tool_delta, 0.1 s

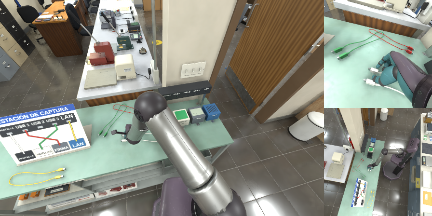R -247 808 430, -41 91 -2, -3 0 100, 14, tips 15 26 125, 15 67 126, 6 44 75, -10 41 66, -21 39 60. Base. Camera 1684, 0 77 64, 100 0 0

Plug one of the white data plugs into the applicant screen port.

R498502504500500500499t500500500i500500500m500500500r500500500l500500500 B500500500
